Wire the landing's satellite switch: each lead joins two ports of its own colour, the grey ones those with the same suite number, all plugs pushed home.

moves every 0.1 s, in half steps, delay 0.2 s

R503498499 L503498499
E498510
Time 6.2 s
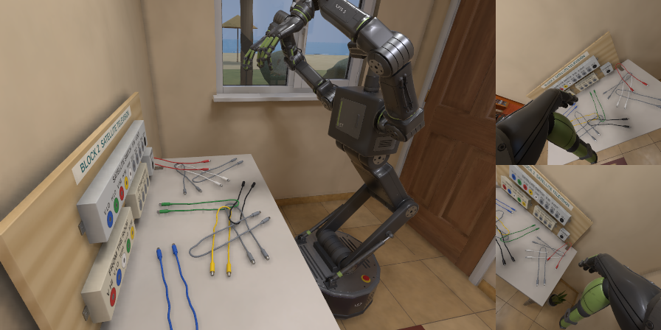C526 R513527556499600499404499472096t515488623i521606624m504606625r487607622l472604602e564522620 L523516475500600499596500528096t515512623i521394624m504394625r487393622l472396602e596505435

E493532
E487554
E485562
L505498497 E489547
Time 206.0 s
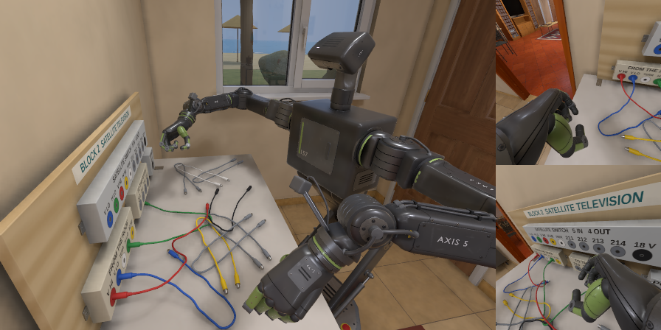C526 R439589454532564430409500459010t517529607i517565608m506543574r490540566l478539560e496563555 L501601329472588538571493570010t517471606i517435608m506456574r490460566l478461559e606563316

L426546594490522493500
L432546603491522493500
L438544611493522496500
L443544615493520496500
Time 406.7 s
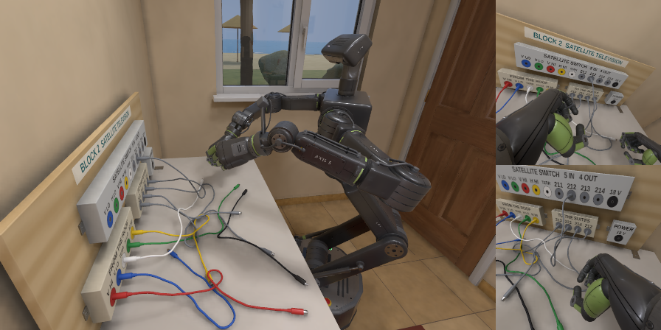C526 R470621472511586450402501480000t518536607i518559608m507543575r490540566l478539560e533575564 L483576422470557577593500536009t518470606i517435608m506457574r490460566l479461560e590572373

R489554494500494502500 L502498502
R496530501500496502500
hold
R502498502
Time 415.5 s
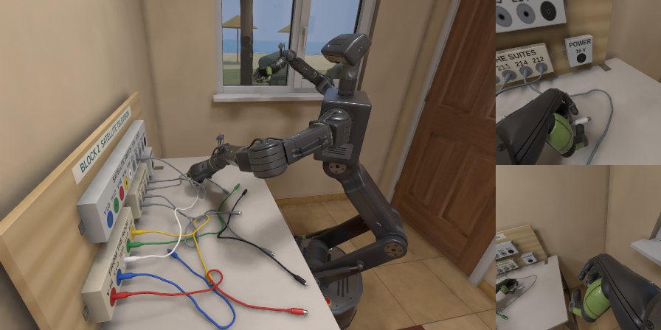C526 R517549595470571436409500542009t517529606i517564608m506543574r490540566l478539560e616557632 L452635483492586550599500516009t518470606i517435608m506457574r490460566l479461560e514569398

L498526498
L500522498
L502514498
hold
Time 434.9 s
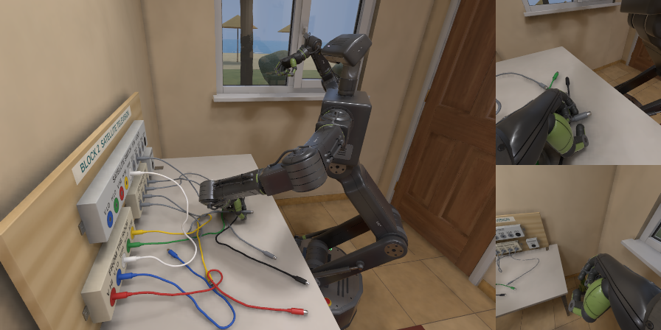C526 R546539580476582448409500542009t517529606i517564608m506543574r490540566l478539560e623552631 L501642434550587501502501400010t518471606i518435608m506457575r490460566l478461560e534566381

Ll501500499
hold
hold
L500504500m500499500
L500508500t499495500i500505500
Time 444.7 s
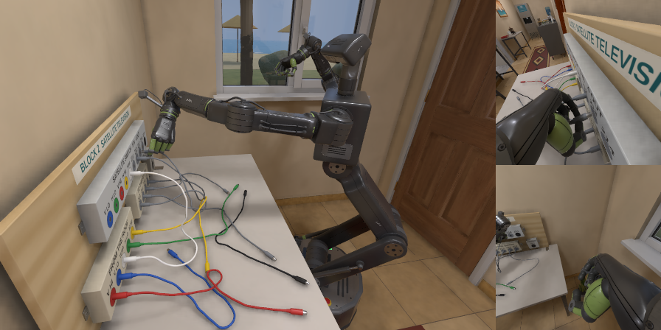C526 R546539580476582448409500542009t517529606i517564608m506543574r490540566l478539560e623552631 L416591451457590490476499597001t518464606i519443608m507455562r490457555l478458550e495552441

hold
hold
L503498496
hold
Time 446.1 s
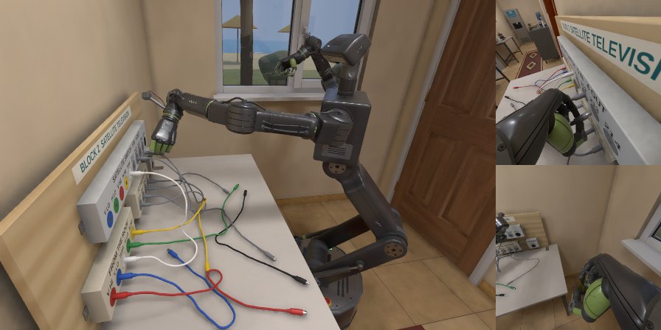C526 R546539580476582448409500542009t517529606i517564608m506543574r490540566l478539560e623552631 L417592451457590493487501599001t519465606i518443608m507455562r490457555l478458550e497552435

hold
L502498498
L500498498
L494498499500498500500t500492496i502508495
L492498499
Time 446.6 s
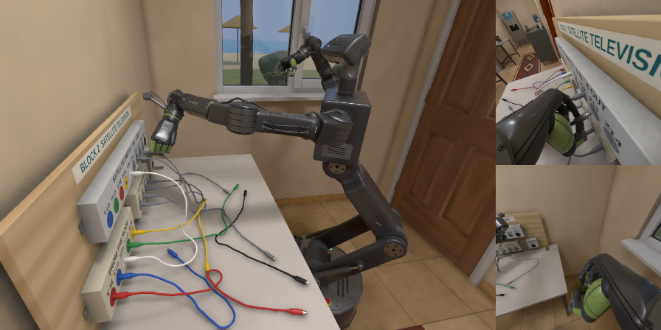C526 R546539580476582448409500542009t517529606i517564608m506543574r490540566l478539560e623552631 L417592451457590493488502599001t520465606i518443608m507455562r490457555l478458550e497552434

L494498499
L494496497
L494496497
L494496497
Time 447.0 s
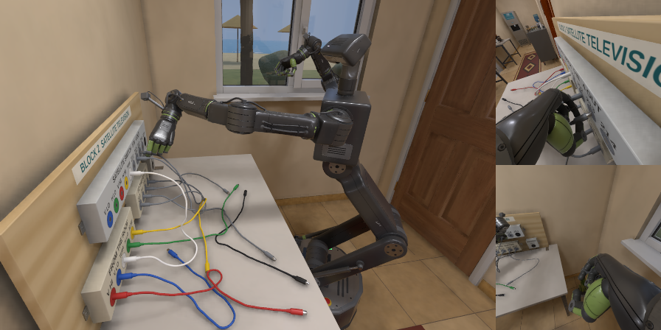C526 R546539580476582448409500542009t517529606i517564608m506543574r490540566l478539560e623552631 L415592451457590493487502599001t518464606i519443608m507455562r490457555l478458550e496552437

L496492499t502491496i501510494
L496490499t503489494i502512492
L496490499t503487493i502514491
L496490497t503485492i503515490
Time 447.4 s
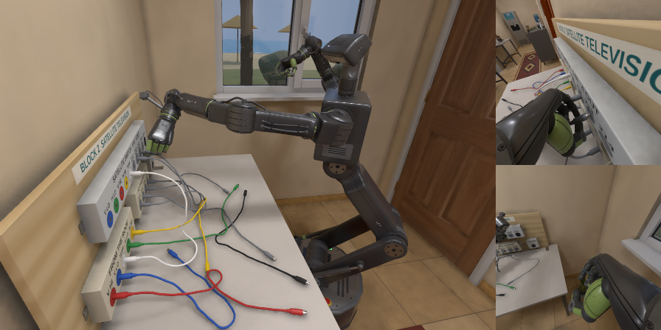C526 R546539580476582448409500542009t517529606i517564608m506543574r490540566l478539560e623552631 L414591451457590493487502599001t517464606i518443608m507455562r490457555l478458550e496552438

L496492497502500500500t504484491i504517489
Lt504483490i503518487
L496494499
Li504517488
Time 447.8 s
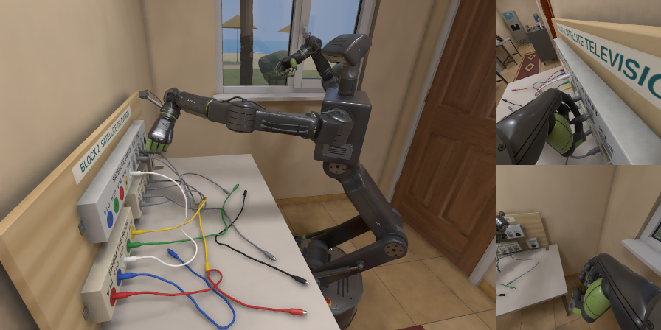C526 R546539580476582448409500542009t517529606i517564608m506543574r490540566l478539560e623552631 L414591451457590493487501599000t517464606i518443608m507455562r490457555l478458550e496552438

hold
hold
L502494498
L508494501
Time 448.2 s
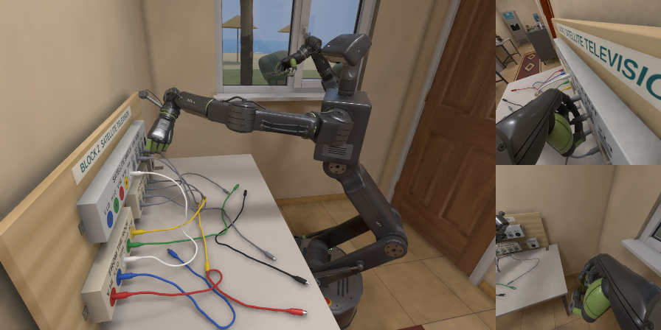C526 R546539580476582448409500542009t517529606i517564608m506543574r490540566l478539560e623552631 L414590451457590493487501599000t517464606i518443608m507455562r490457555l478458550e496552438

L510496502
L512496500
Lt503485492i503515490
Lt502490495i502511493
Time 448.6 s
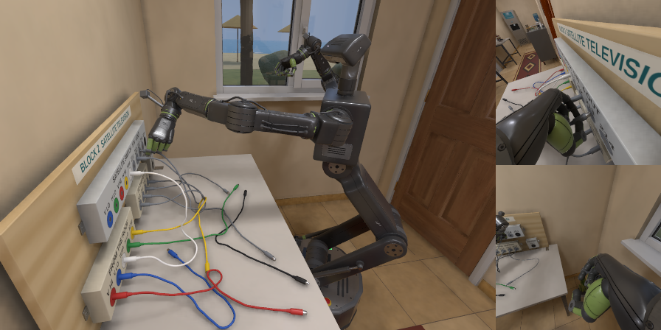C526 R546539580476582448409500542009t517529606i517564608m506543574r490540566l478539560e623552631 L416590451457590493487501599000t518464606i518443608m507455562r490457555l478458550e496551436

L502498498t502493497i502508495
hold
R501498496
R487508483
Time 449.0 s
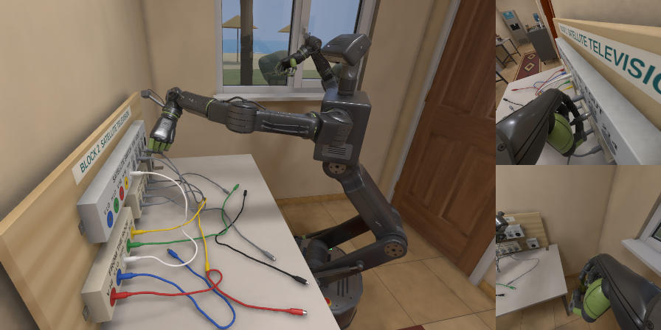C526 R546539580476582448409500542009t517529606i517564608m506543574r490540566l478539560e623552631 L416590451457590493487501599001t519465606i519443608m507455562r490457555l478458550e496551436

R467522468500502500500
R451534455498504502500
R443538447498506502500
R439542442500506502500
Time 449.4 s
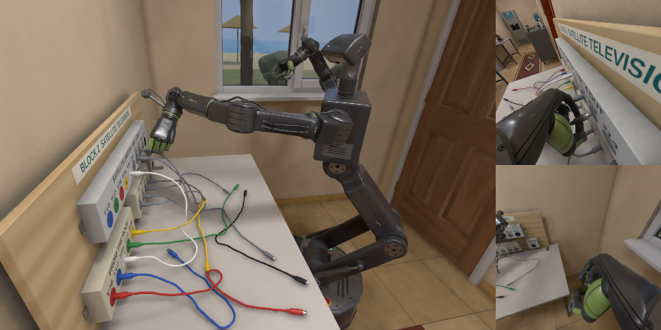C526 R539544574475581448410500543009t517529606i517564608m506543574r490540566l478539560e618551631 L416590451457590493487501599001t519465606i520443608m507455562r490457555l478458550e496551436

R436544440500506502500
R434546439498506502500
R436544440498506502500
R436546440500506502500e414486480
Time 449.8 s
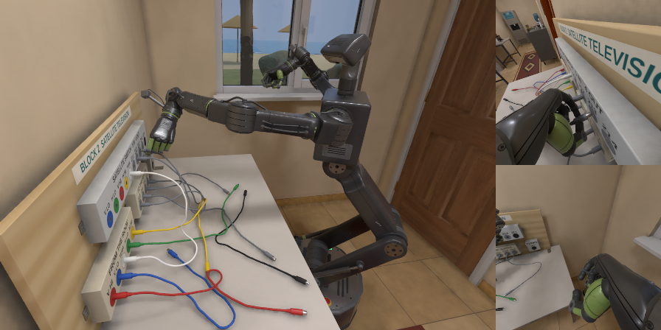C526 R524554562473581448412501547009t517529606i517564608m506543574r490540566l478539560e601548630 L416590451457590493487501599001t519465606i520443608m507455562r490457555l478458550e496551436

R436546440500506502500
R435544442498506502500
R435544442498506502500
R435544442500506502500
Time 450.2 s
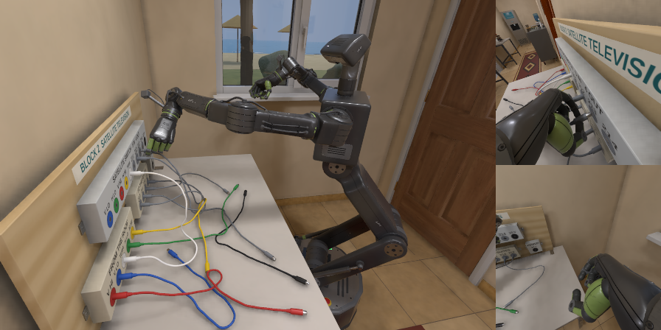C526 R509564548470580448414501551009t517529606i517564608m506543574r490540566l478539560e582546625 L416590451457590493487501599001t519465606i520443608m507455562r490457555l478458550e496551436

R435544442500506502500
R435546442498506502500
R435546442497506504500
R435544444499506504500
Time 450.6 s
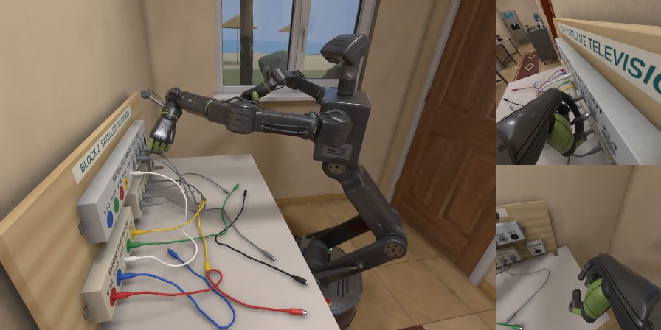C526 R494574535468579448416501554009t517529606i517564608m506543574r490540566l478539560e563549615 L416590451457590494487501599001t519465606i520443608m507455562r490457555l478458550e496551435

R433544443500506502500e436518440
R433544443498506502500e442520439
R435544444498506502500
R435544444500506502500
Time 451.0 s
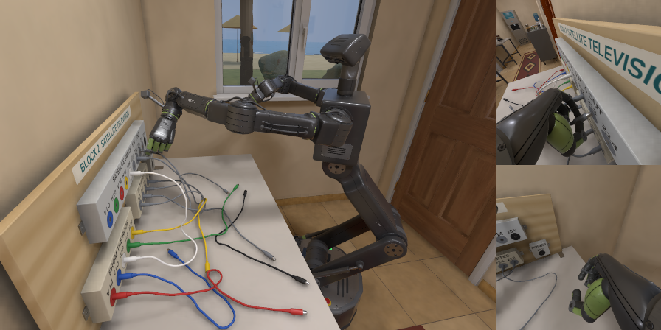C526 R478585522465578449418501557009t517529606i517564608m506543574r490540566l478539560e548553601 L416590451457590494487501599001t519465606i520443608m507455562r490457555l478458550e496551435

R437542446499506504500
R440540450497506504500
R445536454498506502500
R452532461
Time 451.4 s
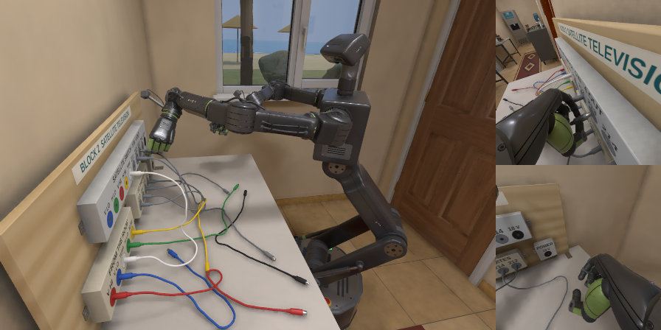C526 R464595509462577449420500560009t517529606i517564608m506543574r490540566l478539560e538560586 L416590451457590494487501599001t519465606i520443608m507455562r490457555l478458550e496551435

R459526466500504502500
R475514481
hold
hold
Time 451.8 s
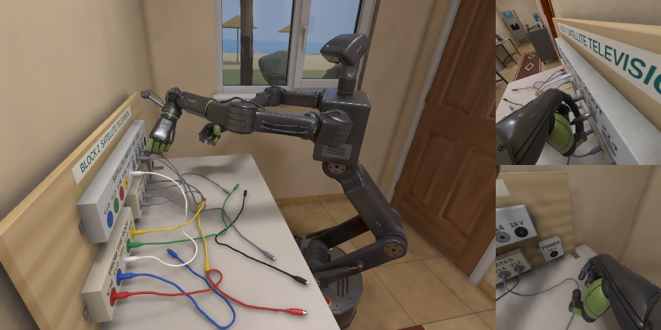C526 R454601501460577450422500563009t517529606i517564608m506543574r490540566l478539560e534563575 L416590450457590494487501599001t519465606i520443608m507455562r490457555l478458550e496551435

hold
hold
hold
R502496502
R501496504
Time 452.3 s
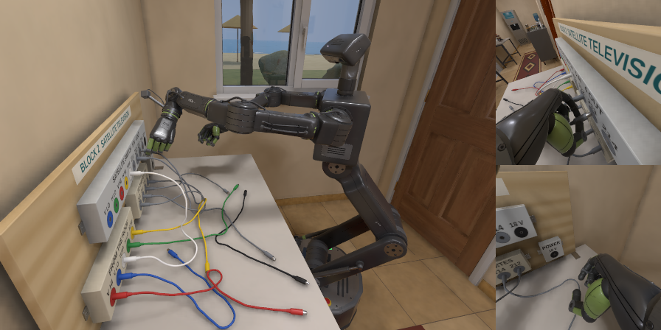C526 R454601501460577450422500563009t517529606i517564608m506543574r490540566l478539560e534563575 L416590451457590494487501599001t519465606i520443608m507455562r490457555l478458550e496551435

hold
hold
hold
L508502503500494500500
L509508506502488500500
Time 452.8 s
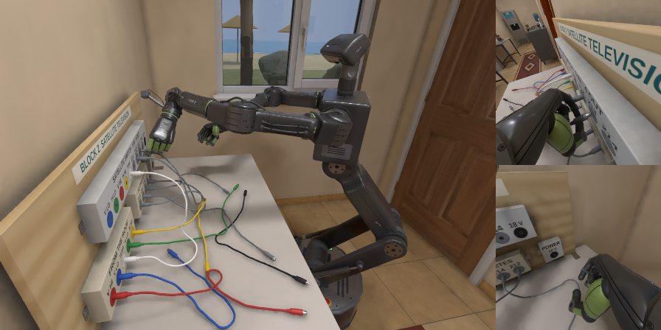C526 R454601502460577450422500563009t517529606i517564608m506543574r490540566l478539560e534563575 L416590451457590494487501599001t519465606i520443608m507455562r490457555l478458550e496551435

L507506505
hold
L504496501500498500500
hold
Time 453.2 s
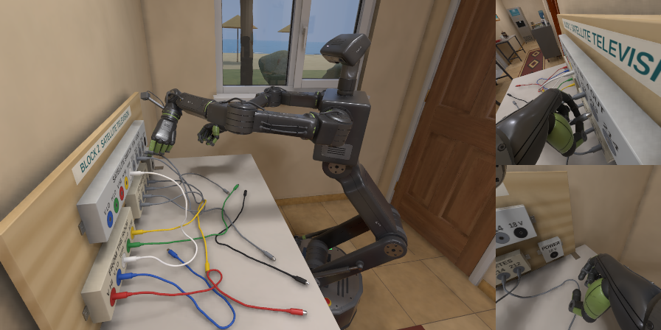C526 R454601502460577450422500563009t517529606i517564608m506543574r490540566l478539560e534563575 L417592451457590492482500598001t519465606i520443608m507455562r490457555l478458550e496552437

R504498501
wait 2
L504496503
L505494505
hold
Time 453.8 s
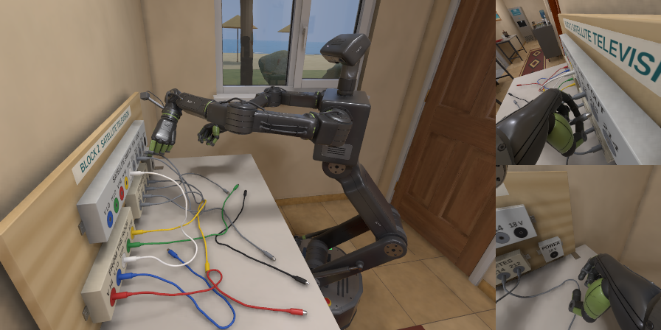C526 R454601502460577450422500563009t517529606i517564608m506543574r490540566l478539560e534563575 L417592451457590492481500598001t519465606i520443608m507455562r490457555l478458550e496552437

hold
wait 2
L502498500
L498498498
L495498495
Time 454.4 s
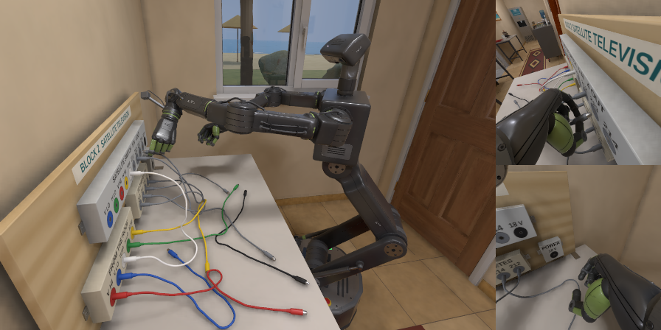C526 R454601502460577450422500563009t517529606i517564608m506543574r490540566l478539560e534563575 L417592452457590492481500598001t519465606i520443608m507455562r490457555l478458550e496552438

L494498497
L494498499
L496496499
L496496499t503492497
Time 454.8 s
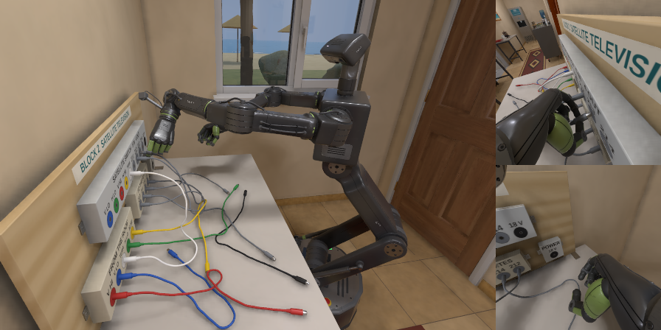C526 R454601502460577450422500563009t517529606i517564608m506543574r490540566l478539560e534563575 L415592451457590492481500598001t519465606i520443608m507455562r490457555l478458550e496552439

L496492499t504490495i501510493
L498490500t504489494i501512492
L498488500t504487493i502514491
L496488499t504485492i502515489
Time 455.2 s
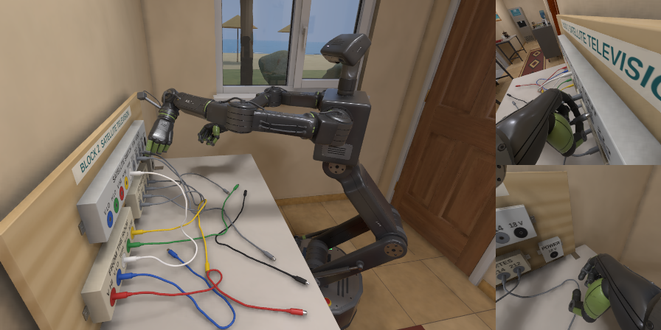C526 R455601502460577450422500563009t517529606i517564608m506543574r490540566l478539560e534563575 L414591451458590492481500598001t519465606i520443608m507455562r490457555l478458550e496552440

L498488502t504483491i502517488
Lt504482490
hold
hold
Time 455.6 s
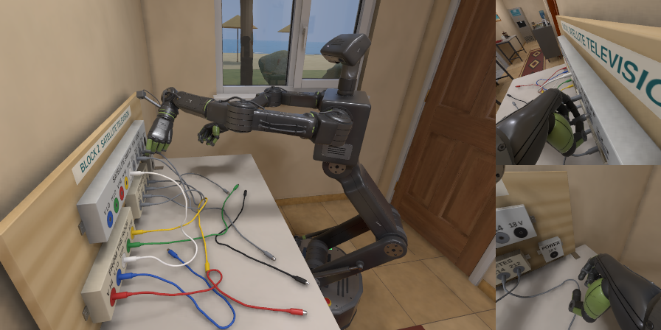C526 R454601502460577450422500563009t517529606i517564608m506543574r490540566l478539560e534563575 L414591451458590492481500598001t519464606i518443608m507455562r490457555l478458550e496552441

L498490498499500508500t504479487i505520485m500500501r499500500l500500501
L496488497498504514500t505471478i507526477
L492488497500504512500t506470477i508527475
L488488498t506470476i508528474
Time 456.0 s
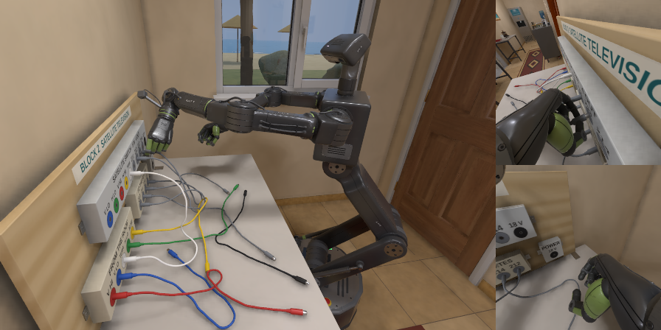C526 R454601502460577450422500563009t517529606i517564608m506543574r490540566l478539560e534563575 L414590451454588492483500599000t518464606i518443608m507455563r490457556l478458551e496552438

L484488499499500504500t505470475i508529474
L482488499
L484490499
L484490499
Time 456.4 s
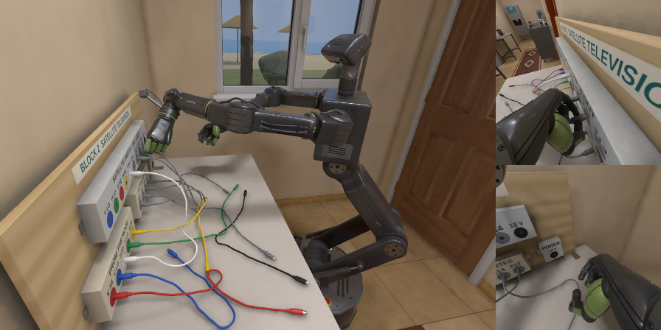C526 R455601502460577450422500563009t517529606i517564608m506543574r490540566l478539560e534563575 L412590451452587492484500599000t515461605i518440609m507455563r489457556l478458551e496552440

hold
Lt509474478i508533472
hold
hold
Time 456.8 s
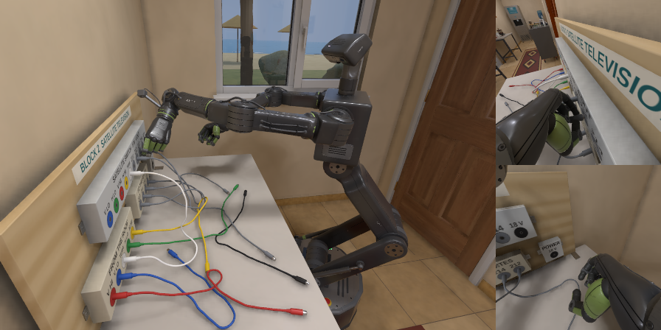C526 R455601502460577450422500563009t517529606i517564608m506543574r490540566l478539560e534564575 L411590451452587492483500599000t513460604i518439609m507455563r489457556l478458551e495552441

L487492504500490502500
L487492506500480502500
L489494506500484502500
hold
hold
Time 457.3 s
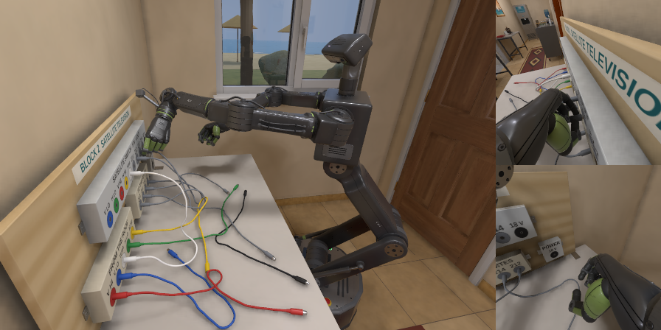C526 R455601501460577450422500563009t517529606i517564608m506543574r490540566l478539560e534564575 L410590451452587487474500597000t512459604i518438609m507455563r489457556l478458551e495553450

L498492502500502502500
hold
hold
R516486523498498500500 L500494500t510476480i508533474
